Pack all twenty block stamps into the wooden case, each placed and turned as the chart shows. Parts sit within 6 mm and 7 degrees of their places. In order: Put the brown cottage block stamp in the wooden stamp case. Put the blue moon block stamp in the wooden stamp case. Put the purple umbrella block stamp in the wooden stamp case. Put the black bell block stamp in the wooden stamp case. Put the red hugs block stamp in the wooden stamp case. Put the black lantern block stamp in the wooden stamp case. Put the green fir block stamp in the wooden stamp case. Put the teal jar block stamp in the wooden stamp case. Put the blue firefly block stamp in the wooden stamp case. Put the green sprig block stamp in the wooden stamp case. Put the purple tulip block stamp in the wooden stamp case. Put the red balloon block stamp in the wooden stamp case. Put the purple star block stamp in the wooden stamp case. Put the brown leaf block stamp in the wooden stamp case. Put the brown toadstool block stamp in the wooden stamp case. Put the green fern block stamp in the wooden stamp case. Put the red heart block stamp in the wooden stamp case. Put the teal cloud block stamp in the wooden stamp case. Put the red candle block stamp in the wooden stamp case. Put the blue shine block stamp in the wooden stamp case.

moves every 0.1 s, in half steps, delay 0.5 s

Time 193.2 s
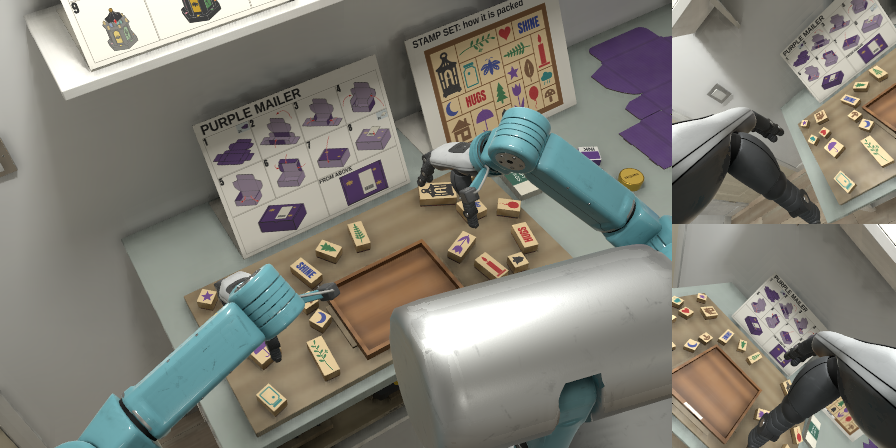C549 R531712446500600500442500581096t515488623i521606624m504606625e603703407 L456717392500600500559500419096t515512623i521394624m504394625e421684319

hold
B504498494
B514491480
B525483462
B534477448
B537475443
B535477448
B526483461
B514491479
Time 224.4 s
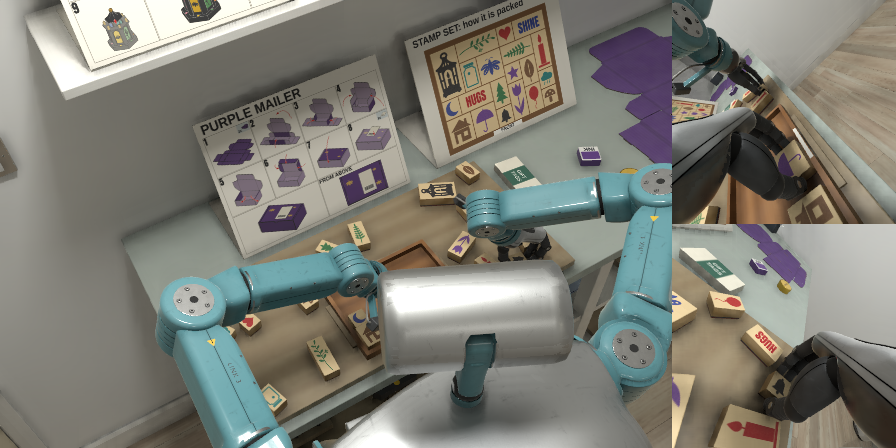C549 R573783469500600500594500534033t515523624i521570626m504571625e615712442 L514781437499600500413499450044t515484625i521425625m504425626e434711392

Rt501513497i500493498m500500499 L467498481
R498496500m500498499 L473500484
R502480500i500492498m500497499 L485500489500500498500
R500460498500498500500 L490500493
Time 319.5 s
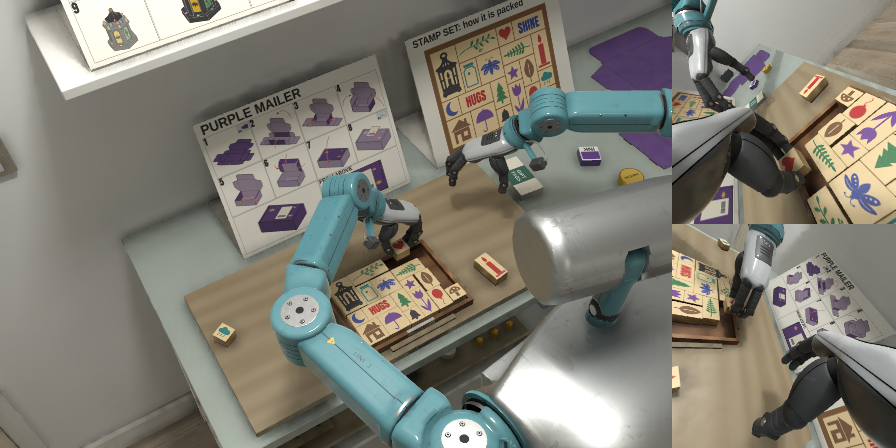C549 R555760501500600499405500531083t515497624i521596625m504596625e649709483 L514773473500600500413500451027t516476624i521434626m504434626e474725395

R500500500 L500502500
L502512498500502500500
L504524496500504498500
L504524496500504498500
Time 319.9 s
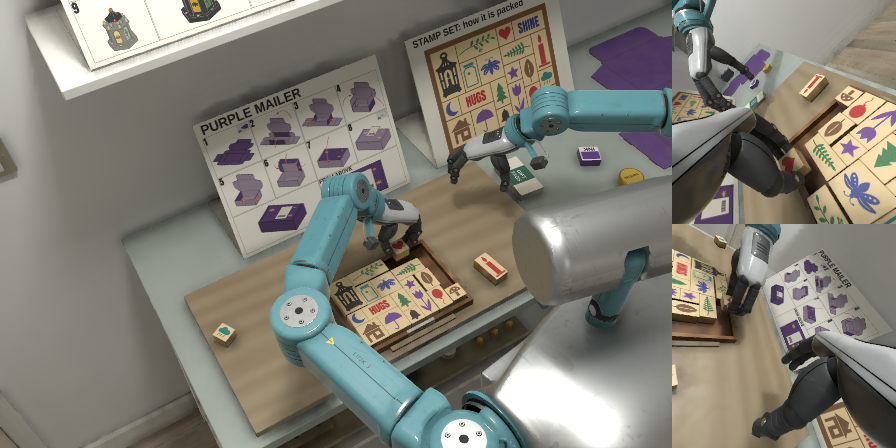C549 R556760501500600500405500532083t515497624i521596625m504596625e650709482 L514773473500600500413500450027t516476624i521434626m504434626e474725395

L502516498
L502516500
L502522500t499489498i499507498m500504499
L500520500e502504502
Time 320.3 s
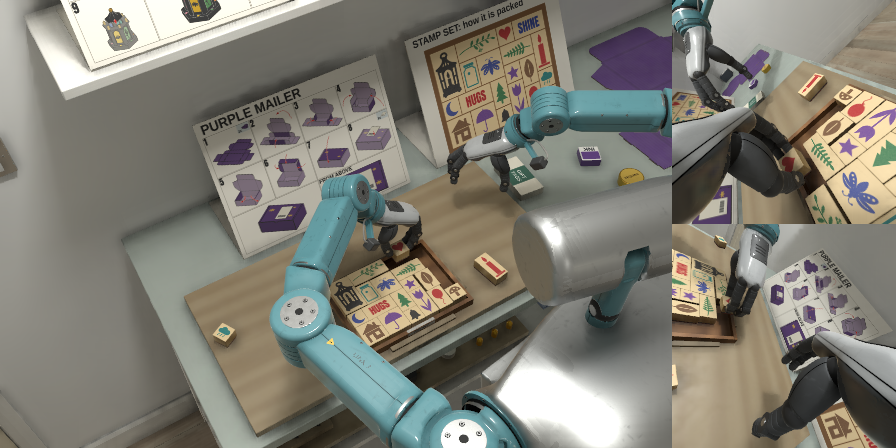C549 R556760501500600500405500532083t515497624i521596625m504596625e650709482 L514775473500600500413500451027t516476624i521434626m504434626e474725395

L500514500
L500506500
hold
R500500500
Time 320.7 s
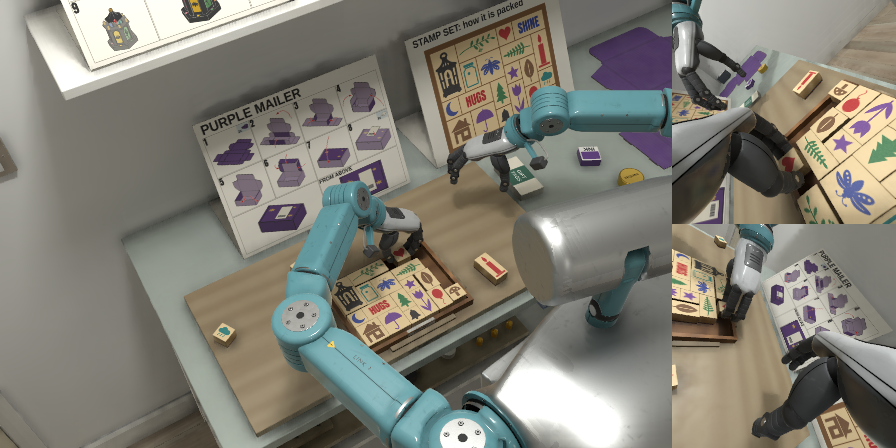C549 R556760501500600500405500532083t515497624i521596625m504596625e650709482 L515779472501600500412501452027t516476624i521434626m504434626e474728395

hold
Lt501492498i500505499m500503499
Lt500497500i500502500m500501500
L500500500500500502500t500501500i500499500m500499500
Lt500501500i500499500m500498500
L502500502495500508500t500502500i500498500m500498500
L508496505481498533500t500502500i500497500m500497500
L512490505470496556500t500505500i500493500m500493500
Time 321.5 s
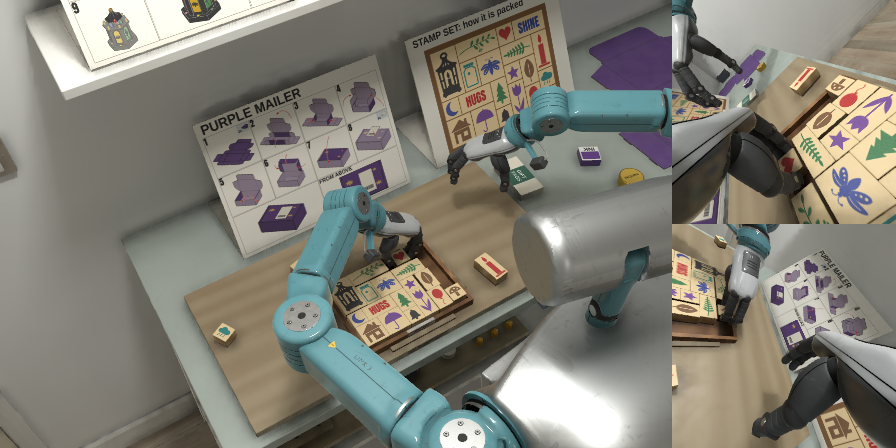C549 R556760501500600500405500532083t515497624i521596625m504596625e650709482 L515781472501600500412501452027t514476624i520435626m504434626e474729395

L496486498479496542500t501509500i500488500m500488500
L477490486495498512500t501507500
L465496481t501503500i500494500m500495500
L471500484m500499499e473494482
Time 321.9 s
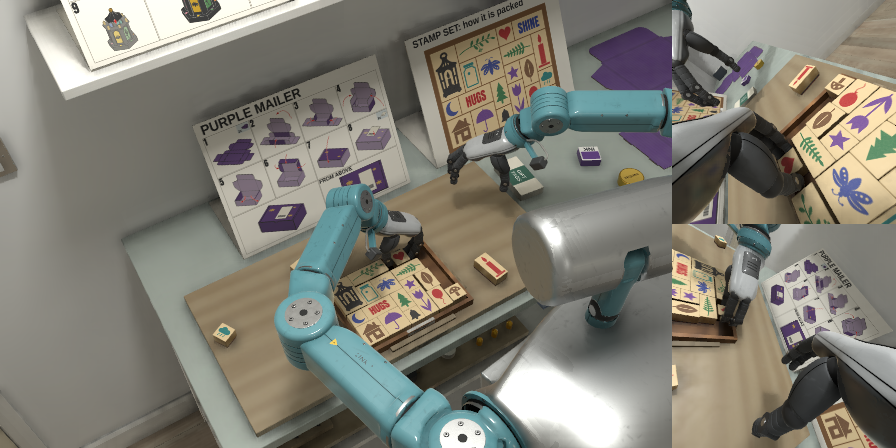C549 R555760501500600500405500532083t515497624i521596625m504596625e650709482 L515782472496600497412495452031t514479625i521432626m504432626e475728396

L485500489
L490500493
L500498500
L508496505500500498500
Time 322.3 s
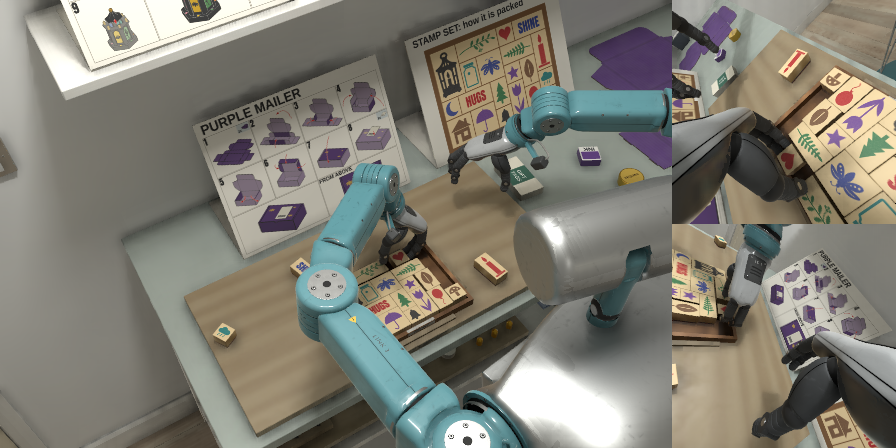C549 R556760501500600500405500532083t515497624i521596625m504596625e650709482 L512779470474596486417470452050t515486625i521421626m504421626e482720402

L510484507505502488500
L502472502512504479500
L479466490516500473500
L454470476516494475500
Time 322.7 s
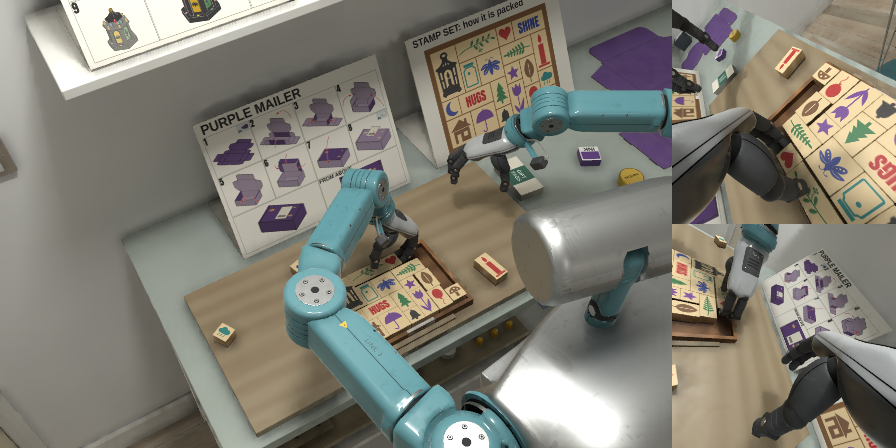C549 R556760501500600500405500532083t515497624i521596625m504596625e650710482 L509779469475596486417471452050t515486625i521420626m504421625e478719399

L425482462514486479500
L405494453509482483500e437514413
L392500447505480488500e447508414
L388500445502480494500e456502420
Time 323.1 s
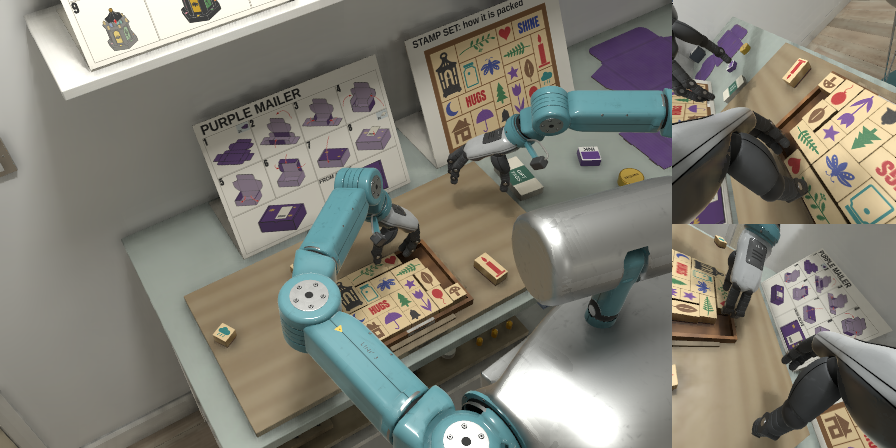C549 R556760501500600500405500532083t515497624i521596625m504596625e650710482 L510775469484598492414482453050t515486625i521420626m504421625e476720398

L386502443500480500500e464500425
L386502443498478500500e471500430
L386500445498478500500e477500436
L386500445500478500500e482500442
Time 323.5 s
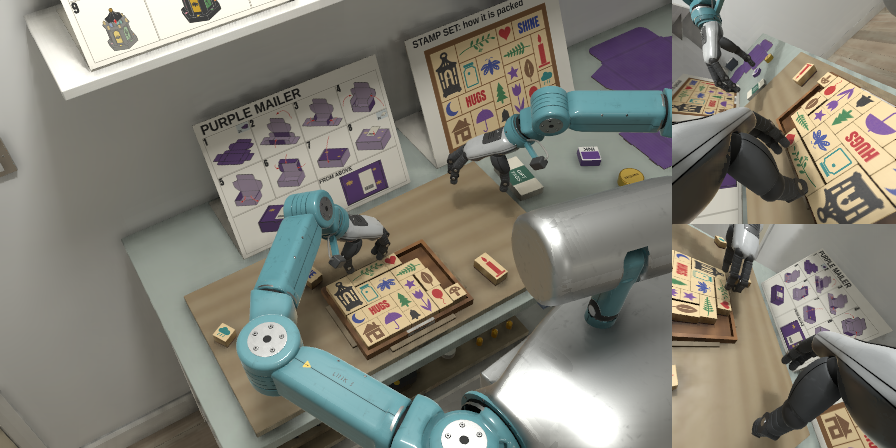C549 R555760501500600500405500532083t515497624i521596625m504596625e650710482 L494772461499600500418499443050t515486625i521420626m504421625e463723383

L386500445500478500500e486498447
L388500445500478502500e489496455
L394508448498480502500e492498469
L403512452498482500500
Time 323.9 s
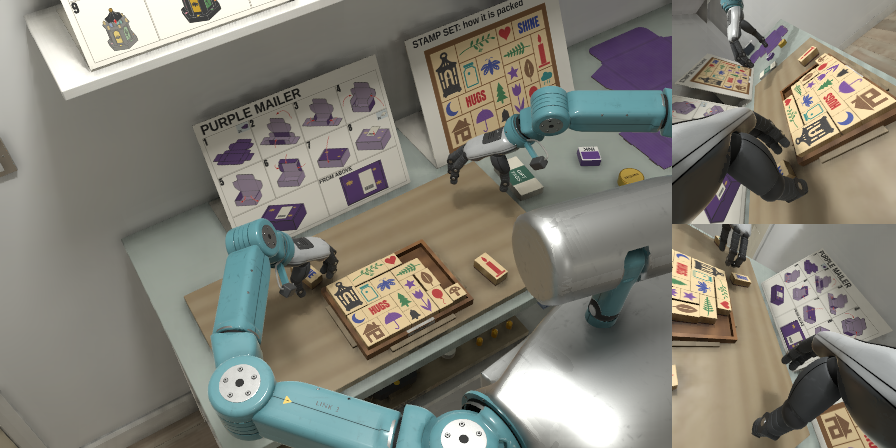C549 R556760501500600500405500532083t515497624i521596625m504596625e650709482 L470772450500600500428500431050t515486625i521420626m504421625e455723366

L423518462500486500500
L444520472500490502500
L471514486500494502500
hold
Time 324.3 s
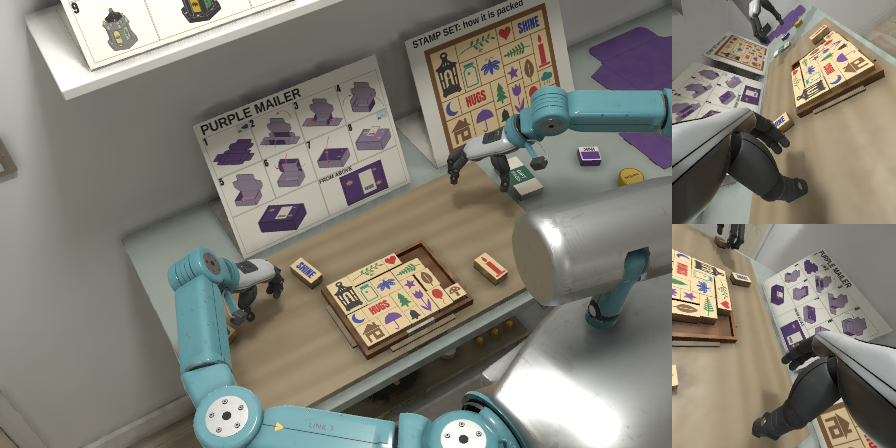C549 R556760501500600500405500532083t515497624i521596625m504596625e650710482 L446772438500600500440500420050t515486625i521420626m504421625e451723355

hold
hold
L500512500t500497499i500503499m500503500
L500526500t500495499i500505499m500505500
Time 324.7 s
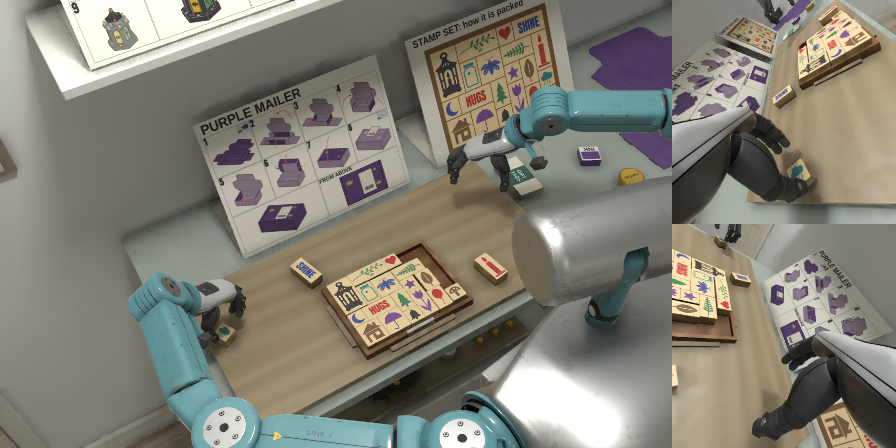C549 R555760501500600500405500532083t515497624i521596625m504596625e650710482 L431776431500600500448500415050t515486625i521420626m504421625e451724351

L500532500t500495500i501505500
L498528502t500496500i501504500m500505500
L500518500t500497500i500504500m500505500
L500508500t500497500i500505500m500505500
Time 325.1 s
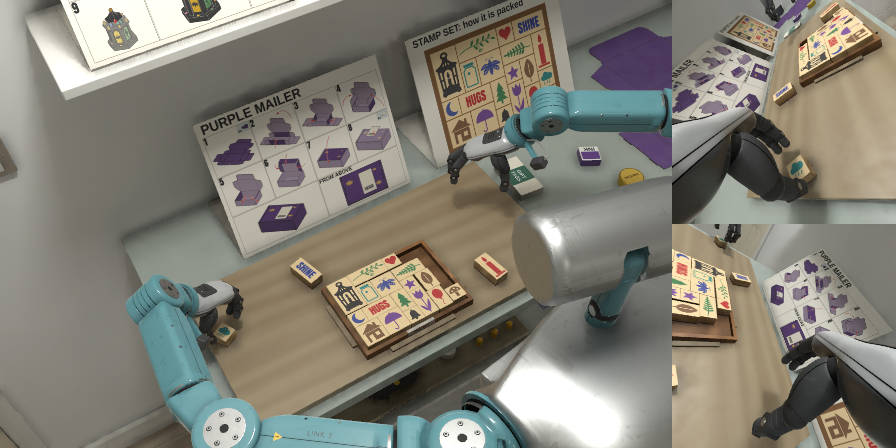C549 R556760501500600500405500532083t515497624i521596625m504596625e650710482 L430776431500600500448500415050t515486625i521420626m504421625e451725351

Lt500497500m500505500
L500500500t500497500i500504500m500505500
Lt500496500i500505500m500505500
Li500505500m500505500
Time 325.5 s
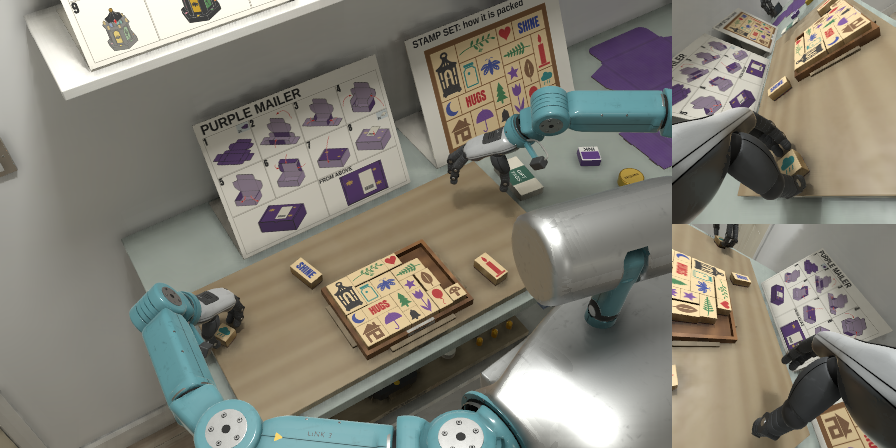C549 R556760501500600500405500532083t515497624i521596625m504596625e650710482 L430782431500600500448500415039t515480624i521426625m504427625e451727352

Lt500501500i500505500m500499500
Lt500497499i500501499m500501499
Lt500492499i500502499m500502499
L500496500t501487498i500504499m500504499
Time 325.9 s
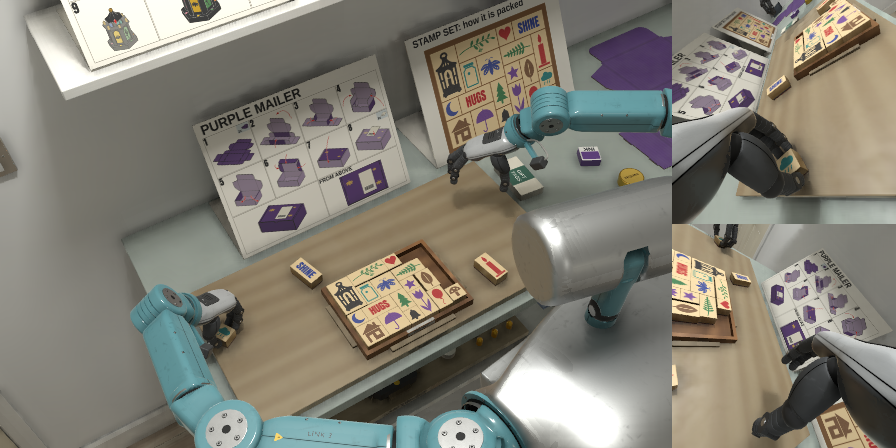C549 R556760501500600500405500532083t515497624i521596625m504596625e650710482 L430783431500600500448500415030t516477624i521431625m504433625e451728352

L500480500t501489498i499505499
L502460500i499507499m500505499
L512446503500498500500t500490498i499508498
L527444508498492500500i500508498
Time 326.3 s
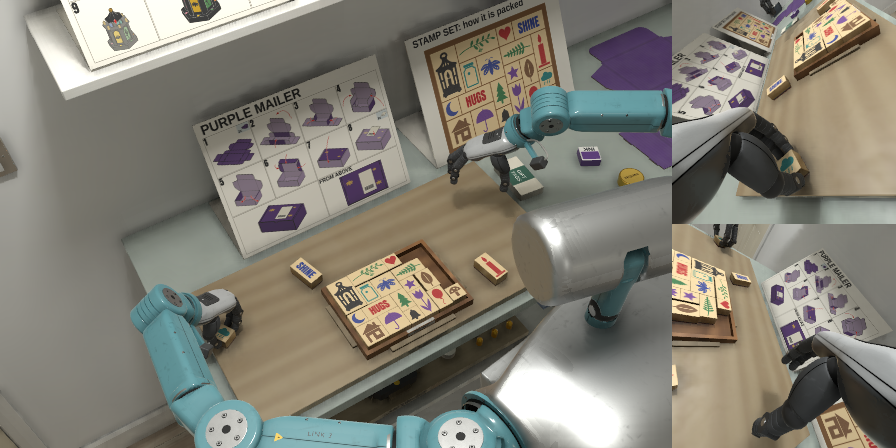C549 R556760501500600500405500532083t515497624i521596625m504596625e650710482 L430783431500600500448500415029t515477624i521434625m504434625e451728352

L559458519498482500500e496476472
L588478527500474500500e497478466
L610494533502470498500e498482472
L618498535502466498500
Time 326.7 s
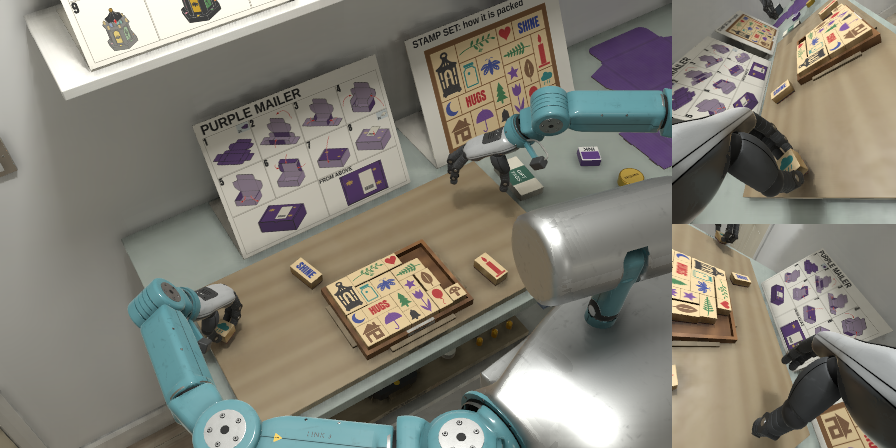C549 R555760501500600500405500532083t515497624i521596625m504596625e650710482 L431777431500600500448500414027t516475624i521433626m504434626e451726351

L619500537500464498500
L619500537500466498500
L620500535500466498500
L620500535500464498500
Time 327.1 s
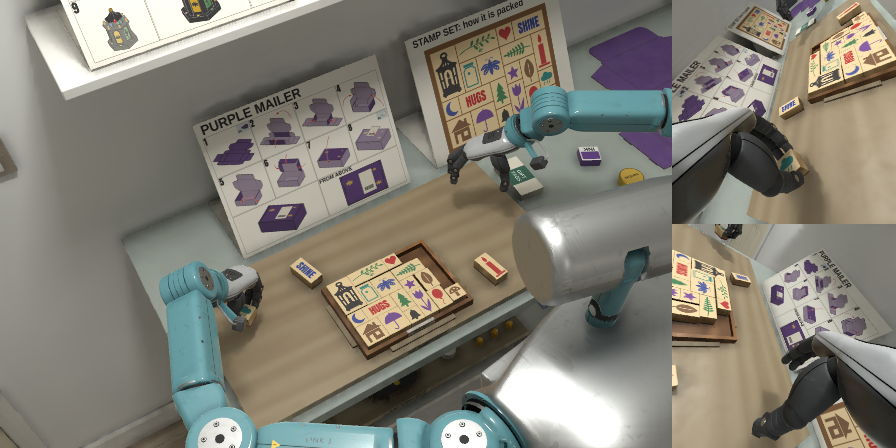C549 R556760501500600500405500532083t515497624i521596625m504596625e650709482 L445770435499600500461499408027t515476624i521434625m504434626e450721346

L618498535500464500500
L617498537502464500500e525494596
L617498537502464500500e534494605
L617500537500466498500e549498614
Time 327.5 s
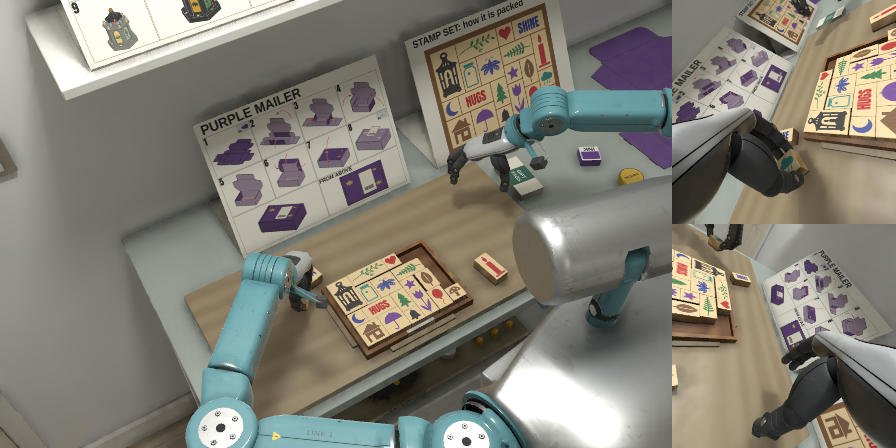C549 R556760501500600500405500532083t515497624i521596625m504596625e650709482 L470770443500600500485499401027t515476624i521434625m504434626e450718348

L617500537500466498500e563502617
L616502535500464500500e577504616
L612506533502466500500e588506607
L602510530502470500500e591508591
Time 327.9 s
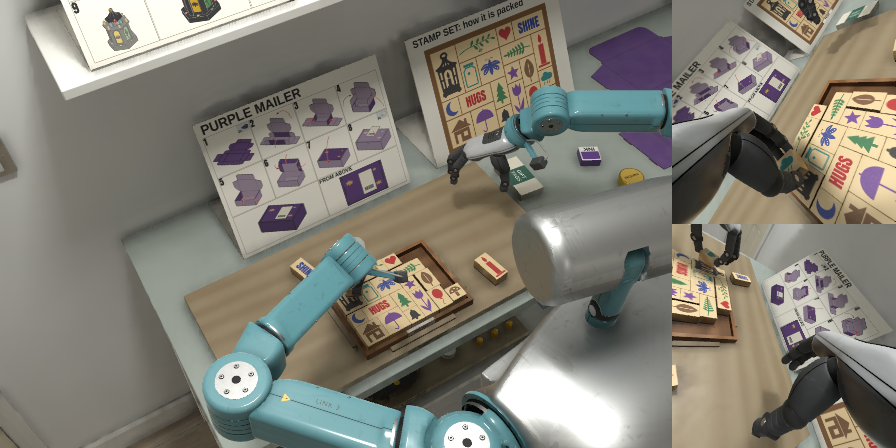C549 R556760501500600500405500532083t515497624i521596625m504596625e650709482 L495770450499600500510500401027t515476624i521434625m504434626e453717364

L580516524500478500500
L557516516500484500500
L529510508
hold
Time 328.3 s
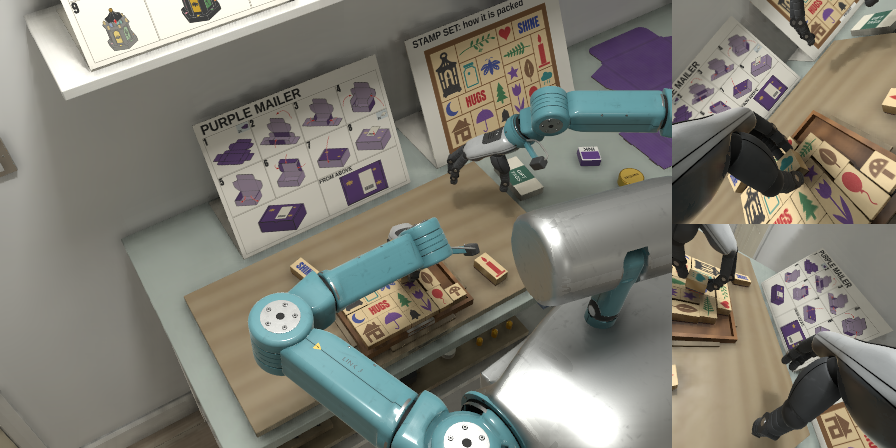C549 R555760501500600500405500532083t515497624i521596625m504596625e650710482 L520770458500600500535500406027t515476624i521434625m504434626e466717388

hold
L498500500500500500500
L500504500
L498514504498502502500
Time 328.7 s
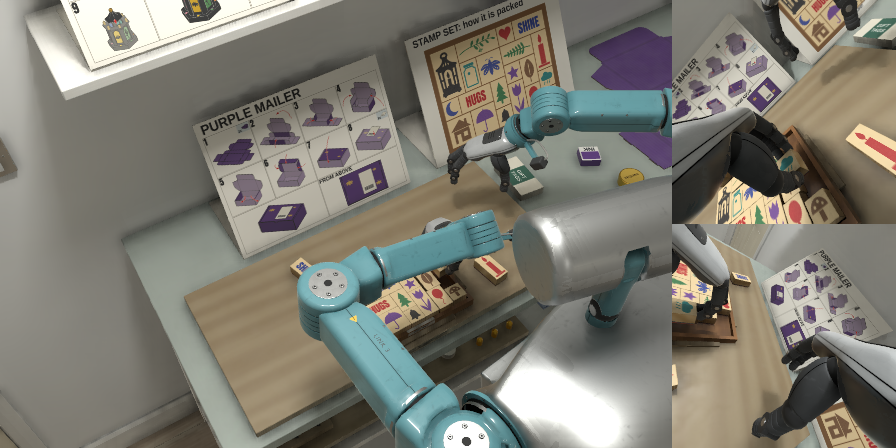C549 R556760501500600500405500532083t515497624i521596625m504596625e650709482 L535773462500600500549500413027t515476624i521434625m504434626e483720403

L496524506498506504500
L496522504
L498516500500502502500
hold
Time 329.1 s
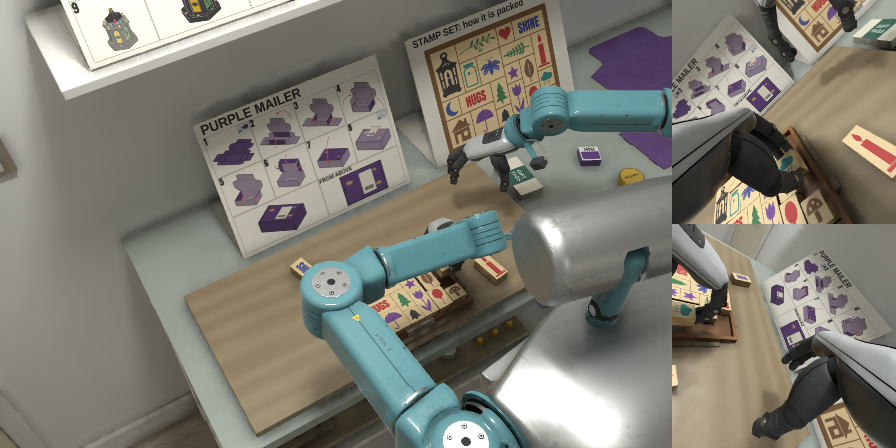C549 R555760501500600500405500532083t515497624i521596625m504596625e650709482 L535773462500600500549500413027t515476624i521434625m504434626e484720404

L500506500
L500510500
L500518500
L500518500
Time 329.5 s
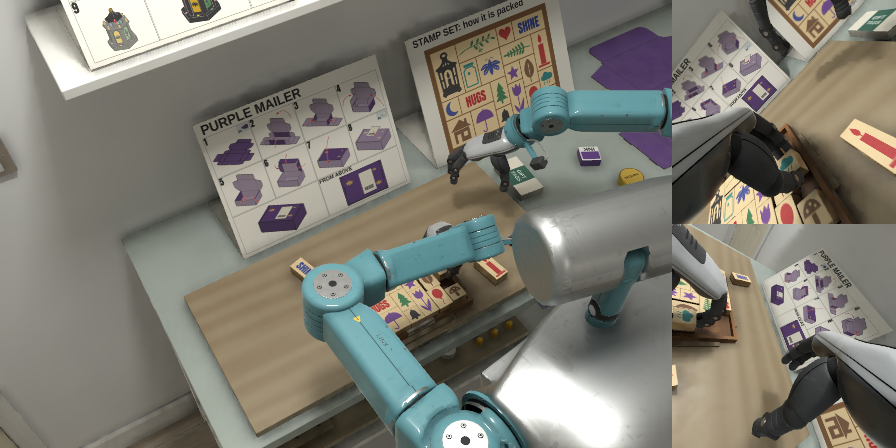C549 R556760501500600500405500532083t515497624i521596625m504596625e650709482 L535777463498600499547500412027t515476624i521434625m504434626e484722404

L500514500
hold
hold
L500502500498500500500t500492499i500505499
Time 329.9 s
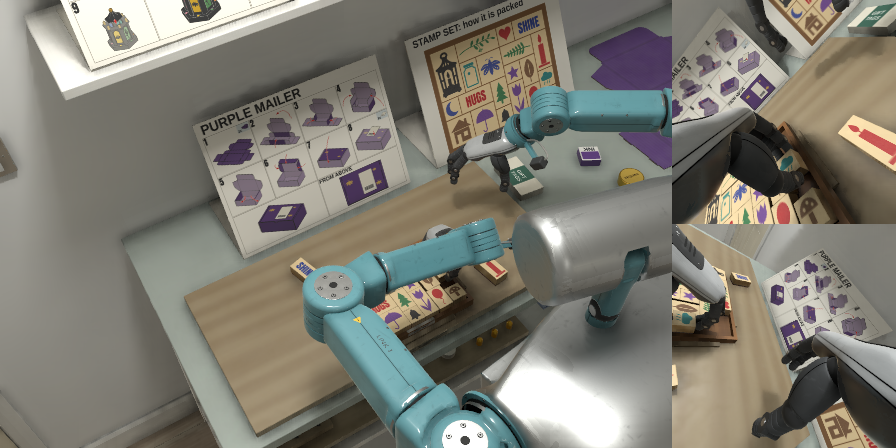C549 R556760501500600500405500532083t515497624i521596625m504596625e650709482 L535779463498600499547500412027t515476624i521434625m504434626e484723404

L500500500t500497500i500502500m500501500
L500500500498500498500t500501500i500499500m500499500
L498500502494498496500t500501500i500499500m500498500
L496496506471494482500t500502500i500498500m500498500e502494502
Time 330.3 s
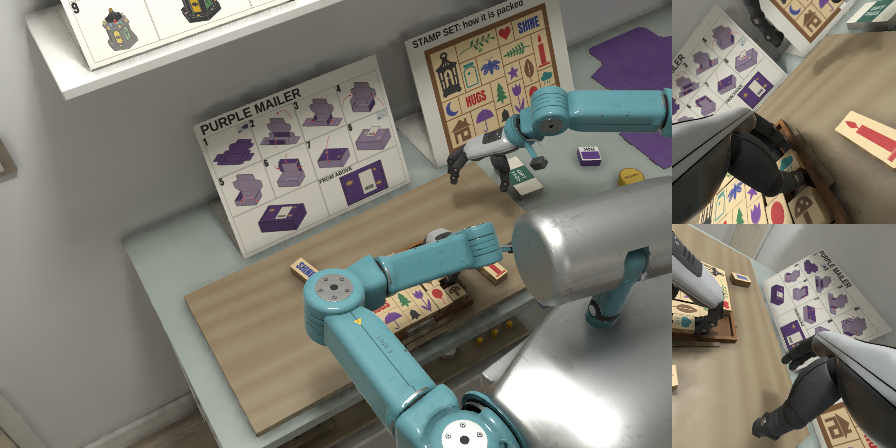C549 R556760501500600500405500532083t515497624i521596625m504596625e650709482 L535782463498600499547500412027t515476624i521434625m504434626e484725404

L495490510452492468500t500502500i500497500m500497500
L502488498468496475500t500505500i500494500m500493500
L511492483493500491500t500510500i500489500m500488500
L514496473i500489500m500488500
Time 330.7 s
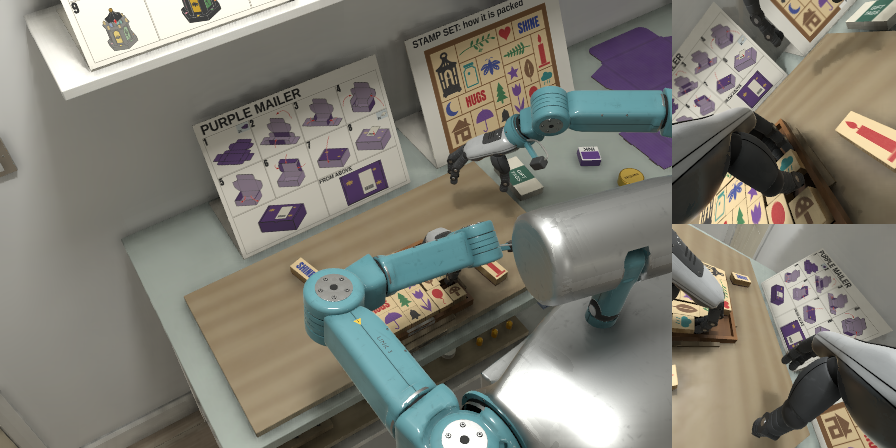C549 R556760501500600500405500532083t515497624i521596625m504596625e650709482 L535781463499600497547498412029t515477625i521433626m504433626e484725404

L514498475i500492500
L514500477
L512500481
L509500487
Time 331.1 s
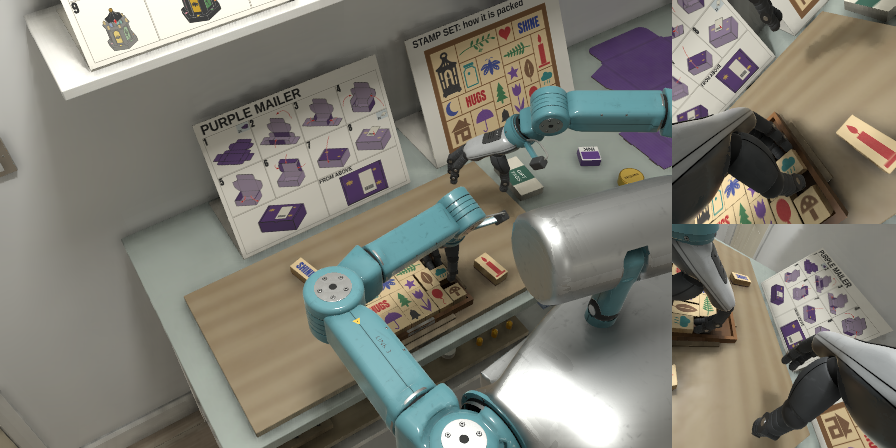C549 R555760502500600500405500532083t515497624i521596625m504596625e650710482 L535780462514596475548471417038t515481625i521428626m504428626e485724404

L504500494
L500500502
L495496508502500502500
L495484508512504507500
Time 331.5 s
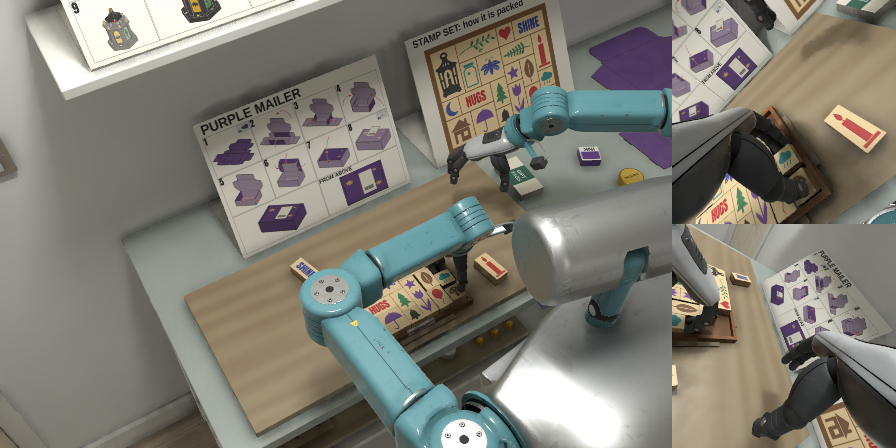C549 R555760501500600500405500532083t515497624i521596625m504596625e650710482 L538779457514596477548473416055t515488625i521419626m503418626e484725403

L500472506521506512500
L519466510523500514500e517470513
L543470517521492514500
L576488530519484514500
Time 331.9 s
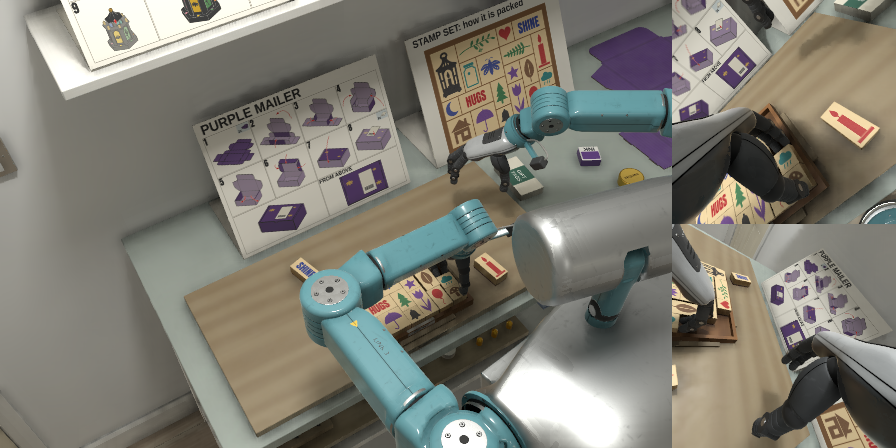C549 R556760501500600500405500532083t515497624i521596625m504596625e650710482 L539779456514596477548473416055t515488625i521418626m503418626e484725403

L597508538517480511500
L586518533510482507500
L558520523504488502500
L529512512
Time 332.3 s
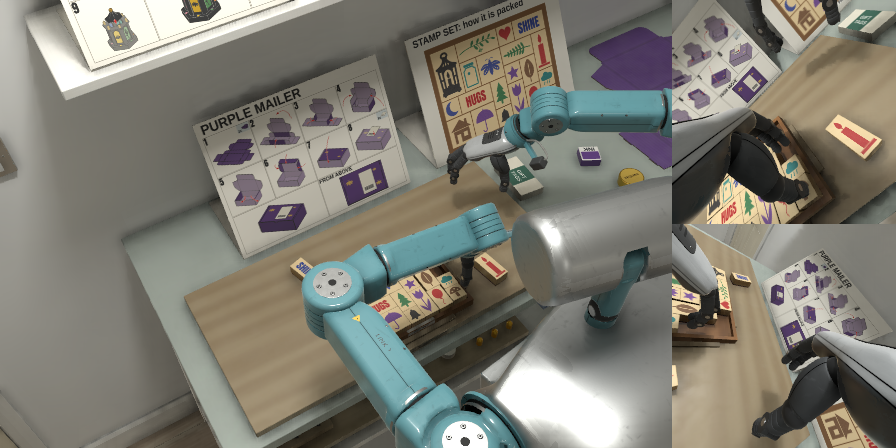C549 R555760501500600500405500532083t515497624i521596625m504596625e650710482 L541774458506599490549489413055t515488625i521418626m503418626e485721404

hold
hold
hold
L500508500t500504500i500495500m501496500
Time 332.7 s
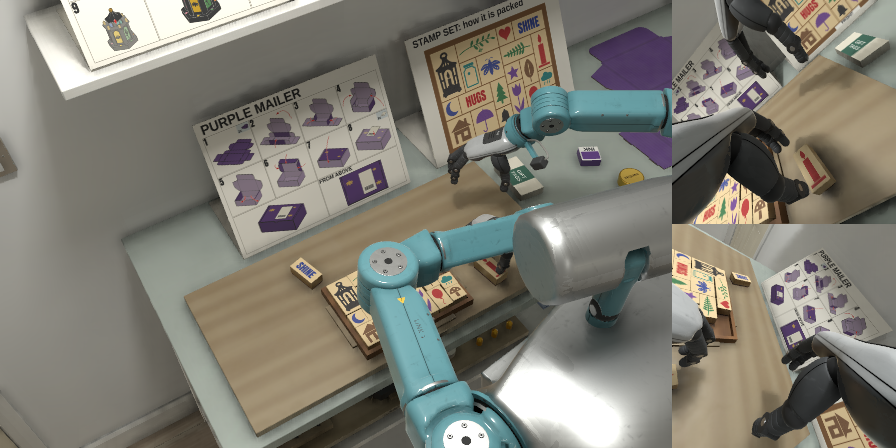C549 R556760501500600500405500532083t515497624i521596625m504596625e650710482 L558775466500600499560500420055t515488625i521418626m503418626e505721413

L500516500t500509500i500491500m501492500
L500516502e500520498
L500514502e498526496
L500520500e500534496
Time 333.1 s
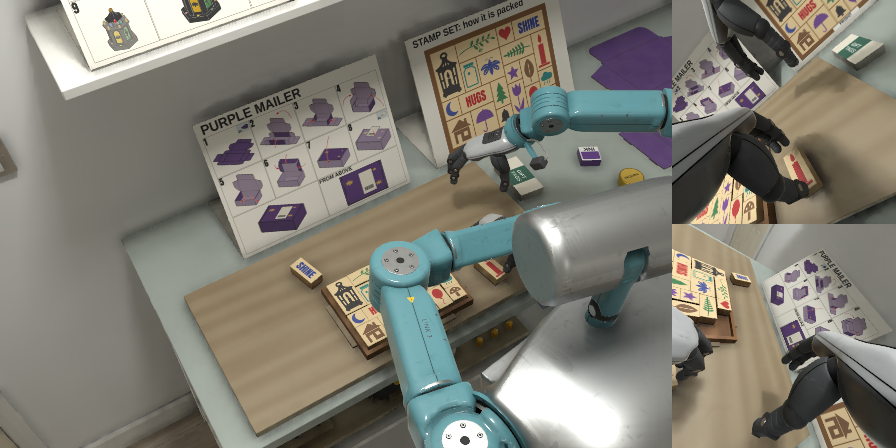C549 R555760501500600500405500532083t515497624i521596625m504596625e650710482 L560776466500600500561500420055t515488625i521418626m503418626e510722414

L500526500e500538494
L500520500e500528496
hold
hold
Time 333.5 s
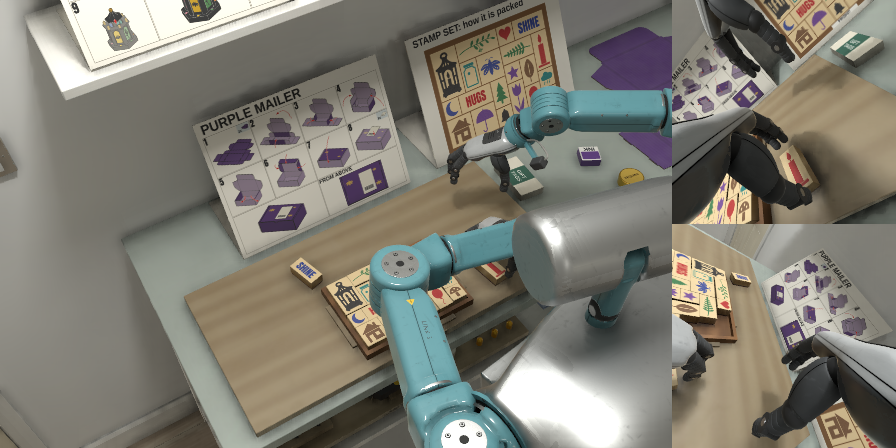C549 R556760501500600500405500532083t515497624i521596625m504596625e650710482 L560779467500600500560500420071t515496625i521410626m504410626e510725414

hold
Lt500497500i500504500m500505500
L500498500502498498500
hold
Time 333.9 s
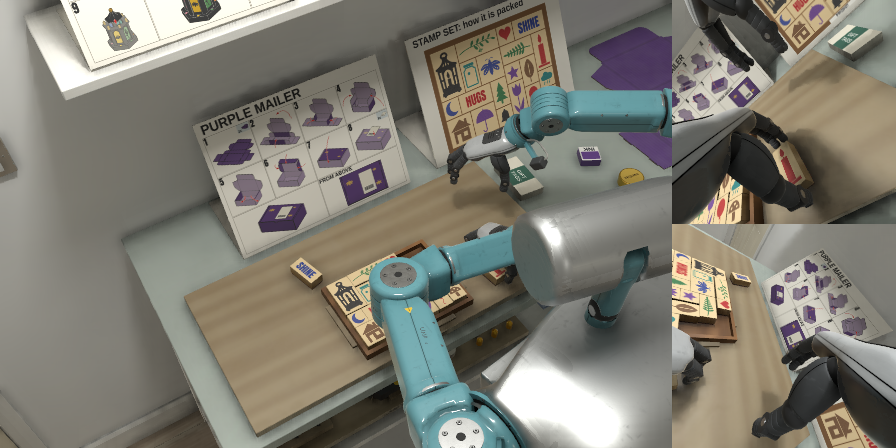C549 R556760501500600500405500532083t515497624i521596625m504596625e650710482 L560783467500600500560500420072t515497625i521410626m504410626e510731413

L500500500500500500500t500497500i500504500m500505500
Li500504500m500505500
Lt500497500i500504500m500506500
Lt500502500i500504500m500500499
Li500505500
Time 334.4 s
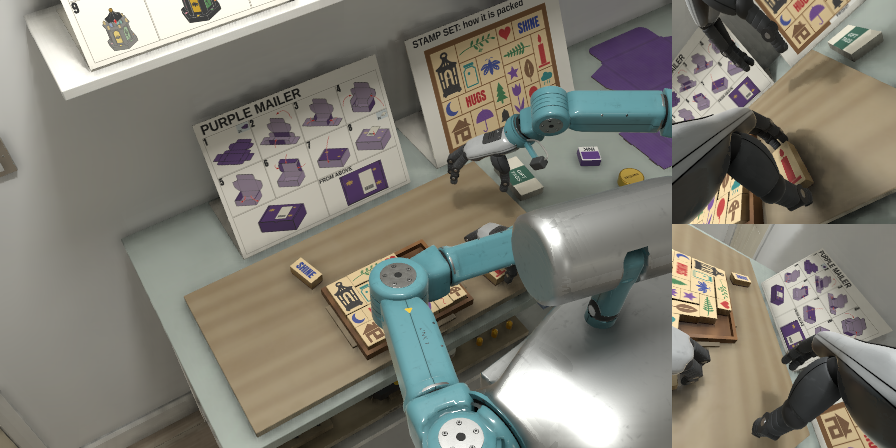C549 R556760501500600500405500532083t515497624i521596625m504596625e650710482 L560783467500600500561500421068t515495625i521413626m504413626e510732413

hold
Lt500496500i500501500m500502500
Lt501491500i500502500m500504500
L500496500t501487500i500504500m500505500
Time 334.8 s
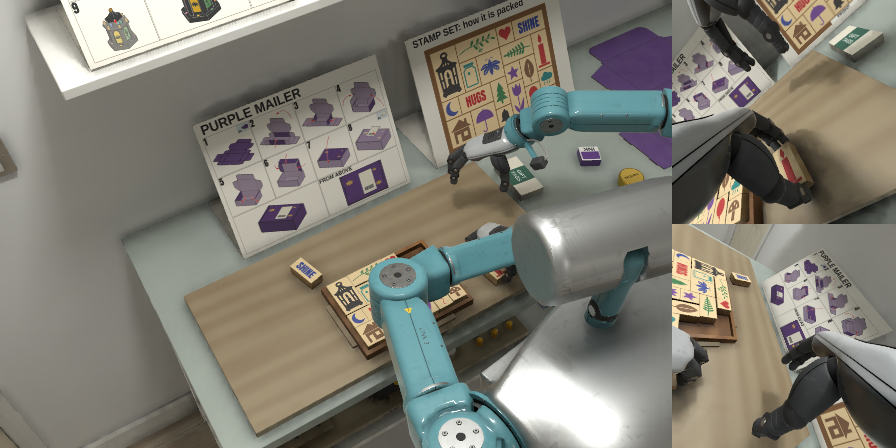C549 R556760501500600500405500532083t515497624i521596625m504596625e650710482 L560783467500600500561500421061t515494625i521417626m504418626e510732413

L498480498t501489500
L496460498i499507499m500505499
L488448501
L475444506500504500500e478454500
L441460511500508500500t500489499i500506499e447448490
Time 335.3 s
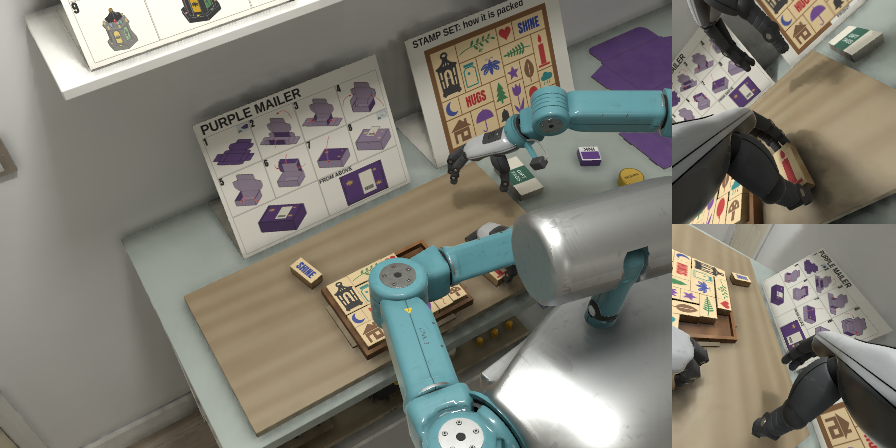C549 R556760501500600500405500532083t515497624i521596625m504596625e650710482 L560783467500600500561500421061t515494625i521419626m504418625e510732413

L409480515500512500500e420466476
L392498518498512500500e412490465
L398508518498512500500
L419514514500510500500
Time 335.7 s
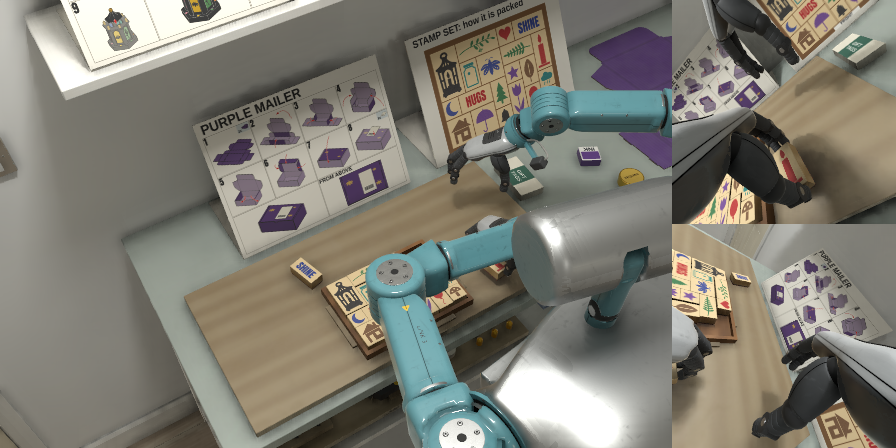C549 R556760501500600500405500532083t515497624i521596625m504596625e650710482 L559776467500600500561500421059t516493625i521419626m504419625e508728414

L441516509500508500500e460522475
L469512506e479516486
hold
hold
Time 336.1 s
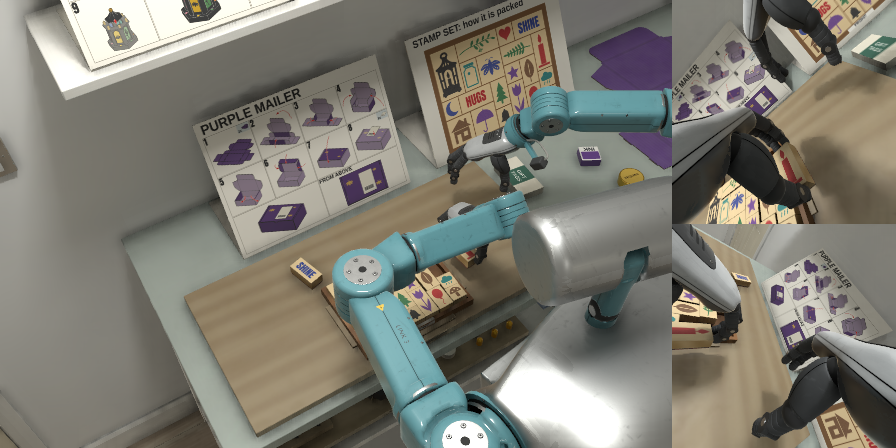C549 R555760501500600500405500532083t515497624i521596625m504596625e650710482 L542770470500600500555500416059t515493624i521419625m504419625e494721409

hold
L500512504502502502500
L499524508502502504500
L498524504500502504500
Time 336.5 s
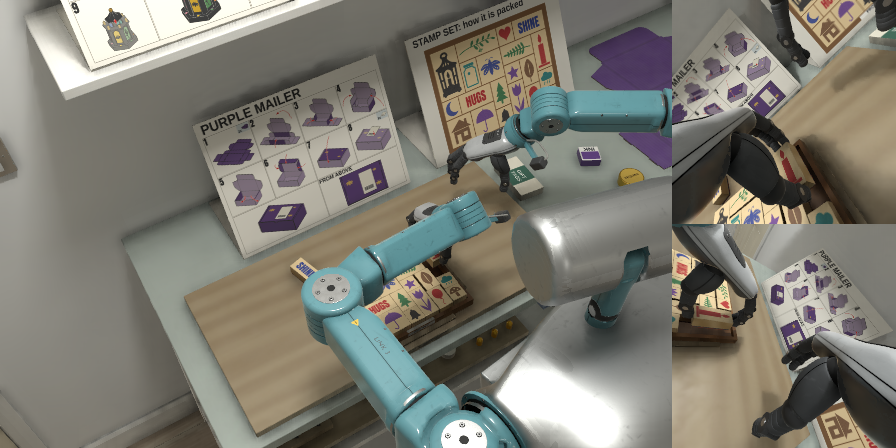C549 R555760501500600500405500532083t515497624i521596625m504596625e650710482 L529773472500600500550500413059t515493624i521419625m504419625e484724404

L494514500
L494508498
L498506498t499489500
L500510500
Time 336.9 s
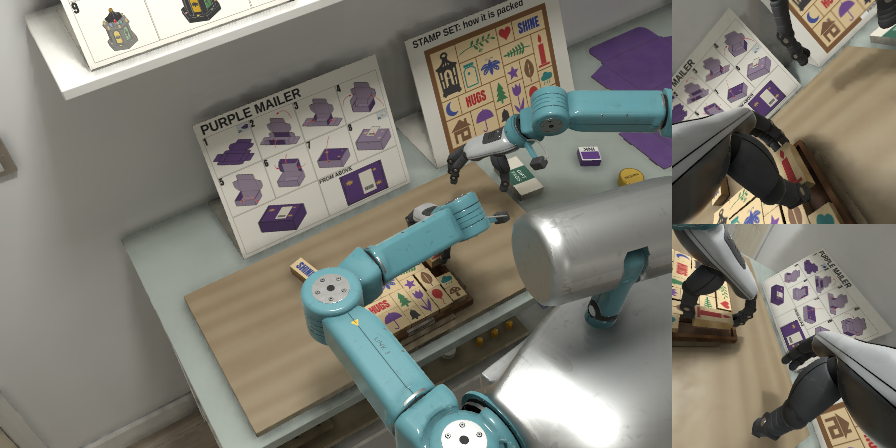C549 R556760501500600500405500532083t515497624i521596625m504596625e650710482 L529774472500600500549500413059t515493624i521419625m504419625e484725404

L500516500
L500518500
L500514500
L500508500
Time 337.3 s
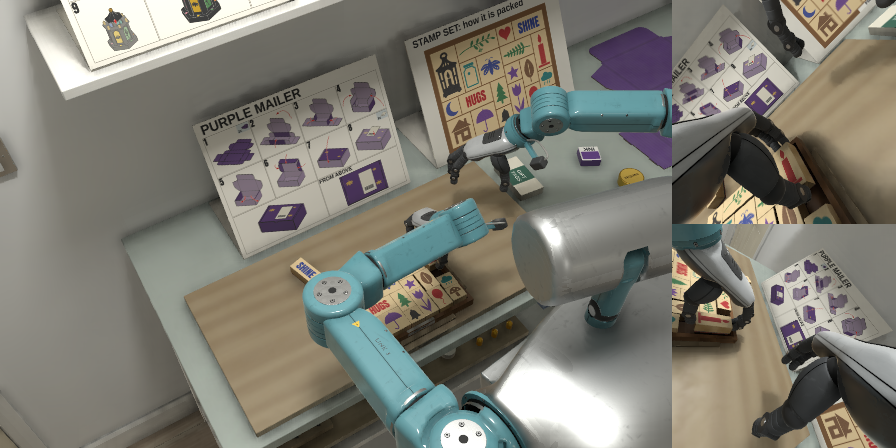C549 R555760501500600500405500532083t515497624i521596625m504596625e650710482 L528778473498600500549501413059t515493624i521419625m504419625e485726404

hold
hold
L500500500t500495500i500503500m500502500
L500498500498500498500t500501500i500501500m500501500
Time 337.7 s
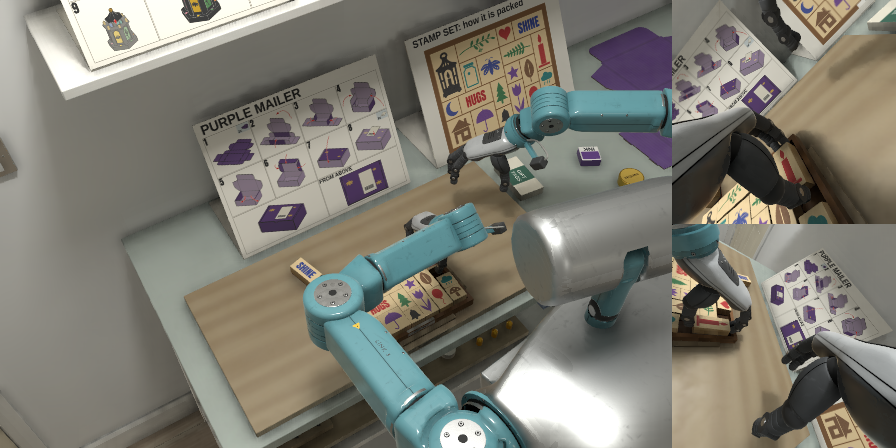C549 R556760501500600500405500532083t515497624i521596625m504596625e650710482 L528781473498600500549501413059t515493624i521419625m504419625e485728404

Li500499500m500499500
L498498502496498498500t500501500i500498500m500498500
L496492506477498486500t500501500i500497500m500497500
L495486508460498473500t500502500i500497500m500497500
L502488496472498478500t500505500i500492500m500493500
